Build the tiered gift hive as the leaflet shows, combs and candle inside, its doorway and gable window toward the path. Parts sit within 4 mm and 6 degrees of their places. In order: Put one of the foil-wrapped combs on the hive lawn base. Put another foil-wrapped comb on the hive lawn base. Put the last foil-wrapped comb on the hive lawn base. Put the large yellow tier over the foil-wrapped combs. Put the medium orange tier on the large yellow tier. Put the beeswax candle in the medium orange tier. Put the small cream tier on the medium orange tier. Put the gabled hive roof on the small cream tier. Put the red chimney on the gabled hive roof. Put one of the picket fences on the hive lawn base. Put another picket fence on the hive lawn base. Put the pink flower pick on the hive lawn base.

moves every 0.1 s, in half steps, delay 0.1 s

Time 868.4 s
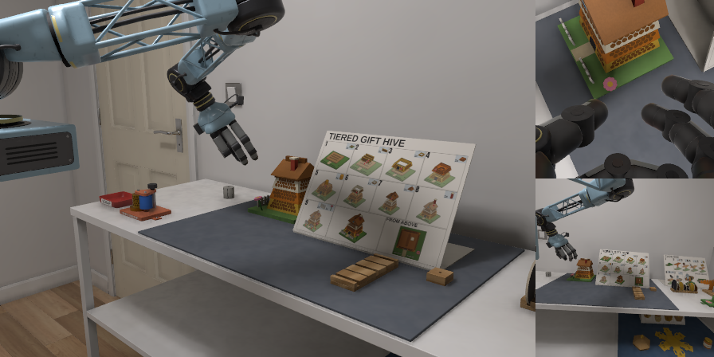C512 R482564607551585515527501404032t500471676i530543678m500527678r470475619e496467500

R497510501
hold
hold
R515506511499500502500
R529514524496500505500
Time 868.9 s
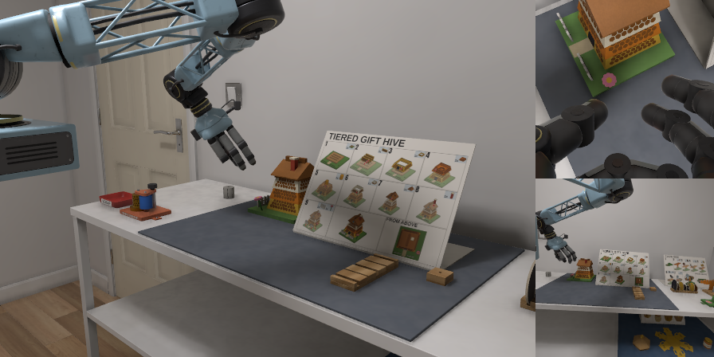C512 R482566607551585515527500404032t500471676i530543678m500527678r470475619e496468501

R544532538491502509500
R552550546487502514500e498548532
R545568541486502516500e499564537
R533576528489502515500
R517568515493502510500
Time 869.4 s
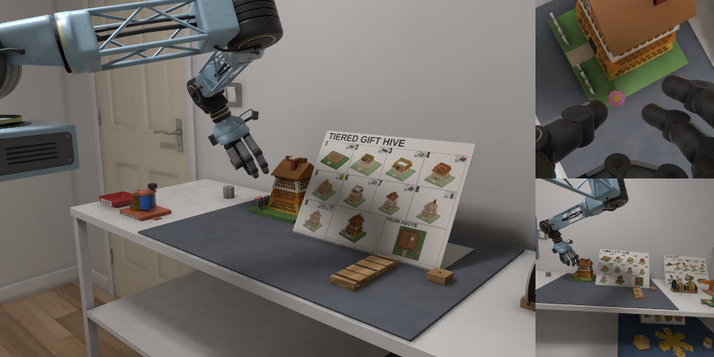C512 R492578617542591505526493404032t500471676i530543678m500527678r470475619e496480509

R506550505
R500524500499500502500
R498506499
hold
R500500500
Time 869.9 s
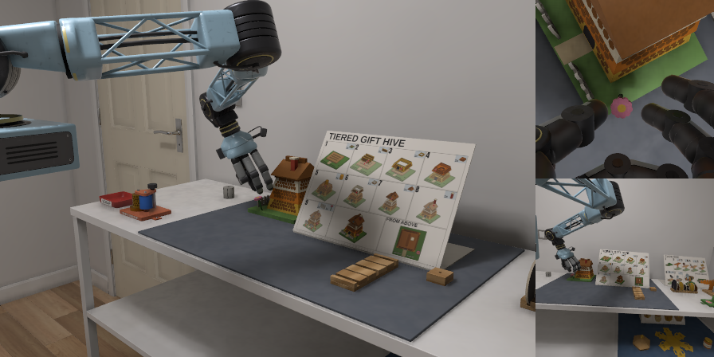C512 R494587618539592502526492404032t500471676i530543678m500527678r470475619e495484511

R500502500
R503514499
R502528501
R502536501
R500534500501502498500e499526506
R499520497
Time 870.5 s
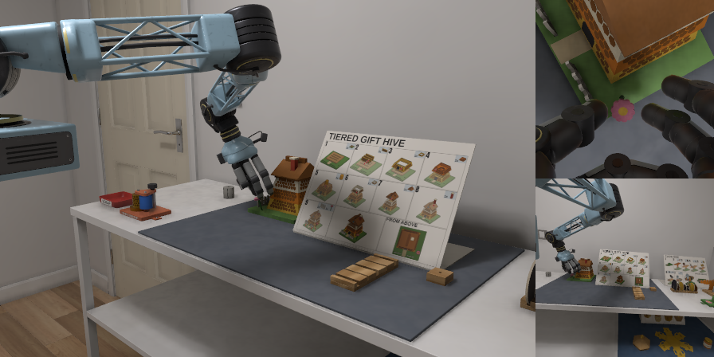C512 R494592618539592503526492404032t500471676i530543678m500527678r470475619e495486512

hold
R500498500
hold
Rt500506500m500496501
hold
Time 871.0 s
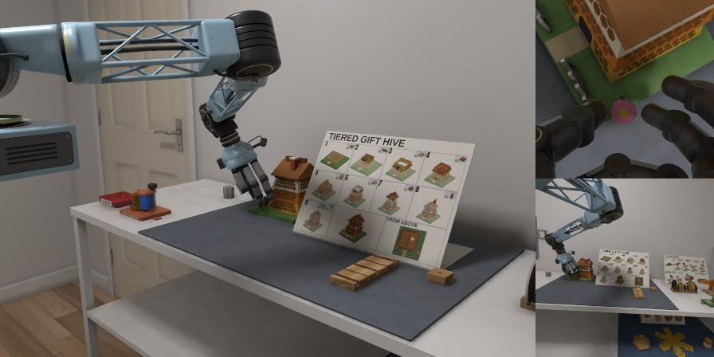C512 R494594618539592503525492403031t500472676i530543678m500526678r470475619e495488512

Rm500496500
Rm500495499
Rm500495499
hold
Rm500496500
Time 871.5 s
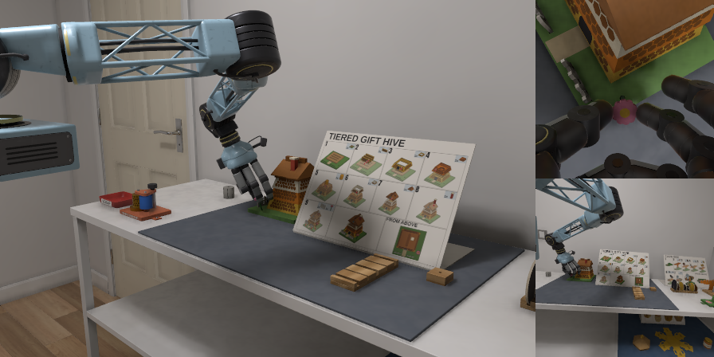C512 R494594618539592503525492403021t500477676i530543678m500521678r470475619e495488512

Rt500501500m500495500
Rt500502500m500494499
Rt500503499m500494498
Rt500504499m500496498
Rt500505498m500497498
hold
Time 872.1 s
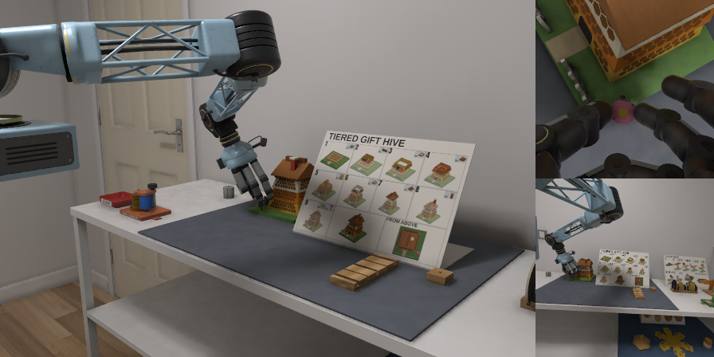C512 R494594618539592503525492403019t500476676i530543678m500518679r470475619e495488512

hold
hold
hold
hold
hold
R508498502497498516500
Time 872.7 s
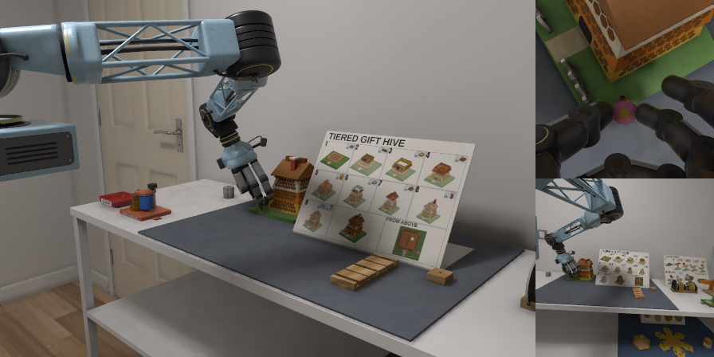C512 R494594618539592503525492403019t500478676i530543678m500520678r470475619e495488512

R518494504497498531500
R524492505496498538500
R521492503497498536500
R510490502498500523500
R504486502
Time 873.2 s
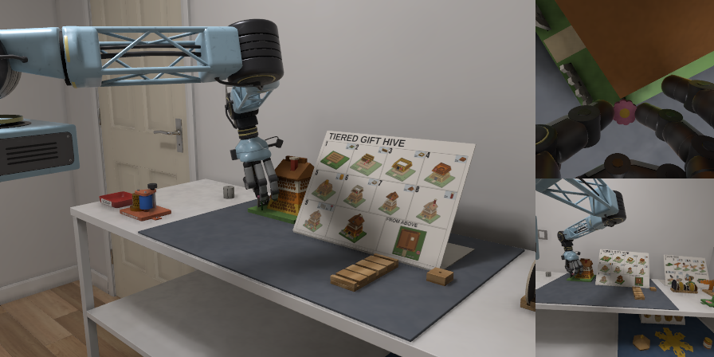C512 R498593619515599500528496404019t500478676i530543678m500520678r470475619e497492508

R496486498501500494500
R493486497505500485500
R488488497507500481500
R489486495506500483500
R493492497503500488500
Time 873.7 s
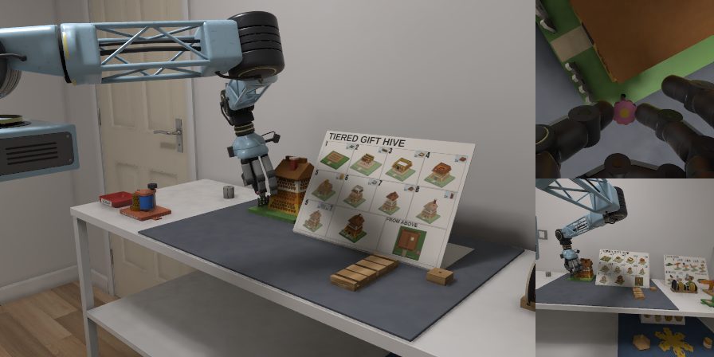C512 R496589618524597503527496404019t500478676i530543678m500520678r470475619e497488507

hold
R500500500
hold
hold
R500508500497500501500
R500514500496500500500
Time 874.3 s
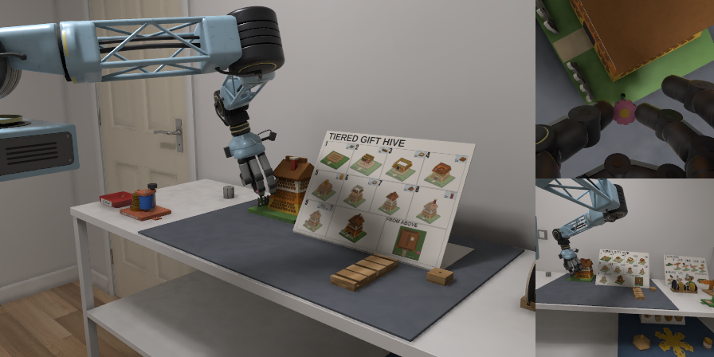C512 R496589618526596504527496404019t500478676i530543678m500520678r470475619e497487507

R500516500496500500500
R500510500
R503506499499500502500e500512504
R502504501498500504500e501512498
R502506501498500504500
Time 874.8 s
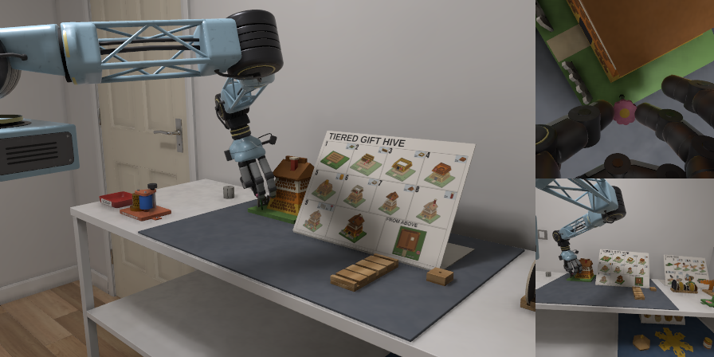C512 R496592618526597501527494404019t500478676i530543678m500520678r470475619e497489509

R502506501497500505500
R505500503497500507500
R506502501495500511500
R509504500494500513500
R509502500492502512500
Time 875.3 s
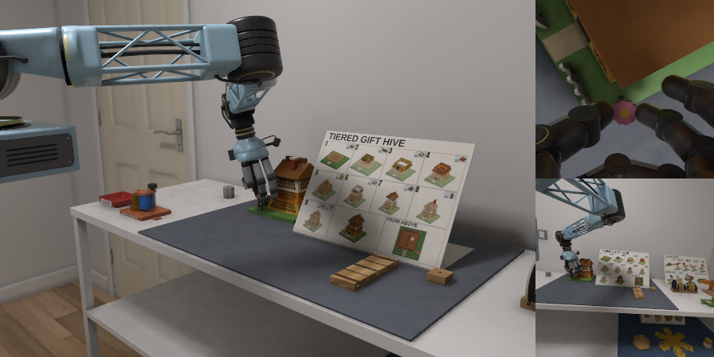C512 R497593618519598498528493404019t500478676i530543678m500520678r470475619e497492510

R507500499494500508500
hold
hold
hold
hold
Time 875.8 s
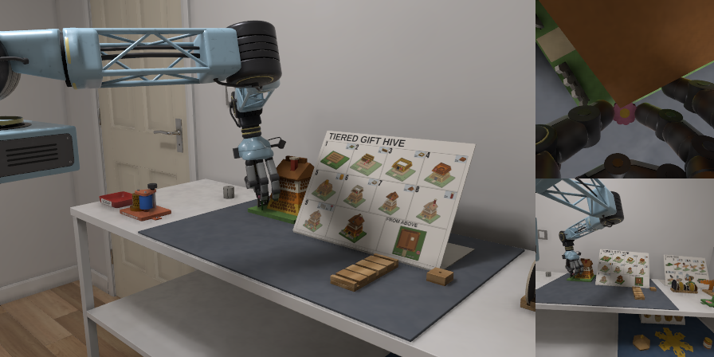C512 R498593618514599495528491404019t500478675i530543678m500520678r470475619e496493511

R500502500
hold
R499504497
hold
R501504498
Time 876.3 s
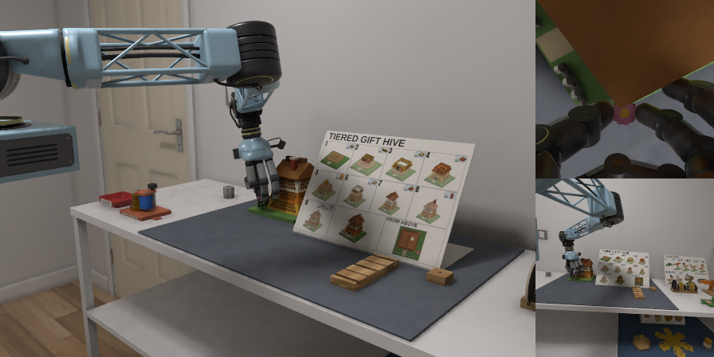C512 R498594618514599495528491404019t500478675i530543678m500520678r470475619e496493511

hold
hold
hold
R499498502498502499500
R499496502496502498500
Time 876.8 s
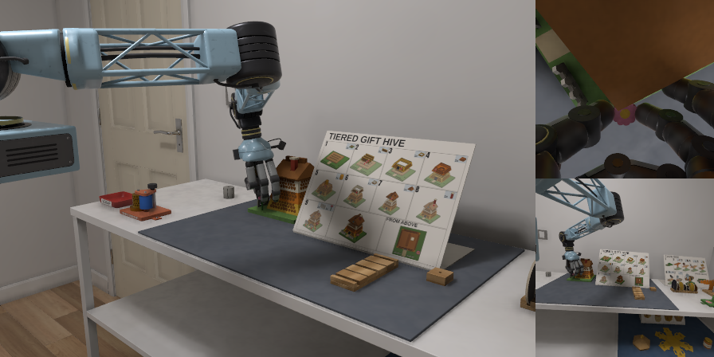C512 R498594618514599495528491404019t500478675i530543678m500520678r470475619e496493511

R499496502496500500500
hold
R498500499498500499500
R497502501
R499502502
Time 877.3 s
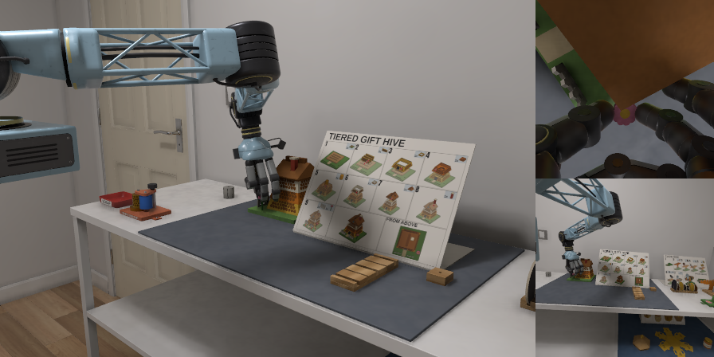C512 R498594618515599492527488404019t500478675i530543678m500520678r470475619e495493513

R500502500
R501502498
hold
hold
Rt500493500m500504500
